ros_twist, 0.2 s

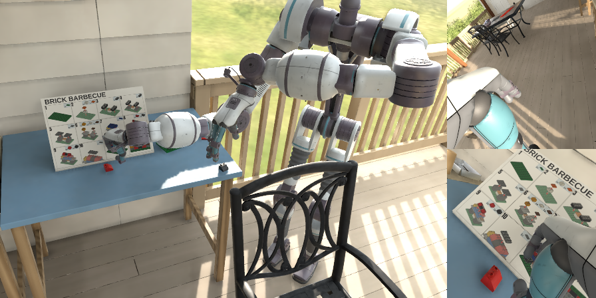R 657 -672 840, -10 -26 -96, -23 -93 28, 27, tips 24 26 133, 25 91 135, 8 55 93. L 683 -127 1126, 0 0 -100, -100 0 0, 119, tips 21 13 152, 30 -130 154, 6 -130 154. Base. Camera 1585 393 1803, -72 -42 -56, -54 84 7

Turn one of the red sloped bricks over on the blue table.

right_twist: {linear: {x: 0.110, y: -0.027, z: -0.040}, angular: {x: -0.11, y: -0.02, z: -0.57}}
right_gripper: {position: 0.027}
right_thumb: {thumb_x: 0.000, thumb_y: 0.000, thumb_z: 0.000}
right_index: {index_x: 0.000, index_y: 0.000, index_z: 0.000}
right_middle: {middle_x: 0.000, middle_y: 0.000, middle_z: 0.000}
left_twist: {linear: {x: 0.000, y: 0.000, z: 0.000}, angular: {x: 0.00, y: 0.00, z: 0.00}}
left_gripper: {position: 0.119}
left_thumb: {thumb_x: 0.000, thumb_y: 0.000, thumb_z: 0.000}
left_index: {index_x: 0.000, index_y: 0.000, index_z: 0.000}
left_middle: {middle_x: 0.000, middle_y: 0.000, middle_z: 0.000}
cmd_vel: {linear: {x: 0.000, y: 0.000}, angular: {z: 0.00}}
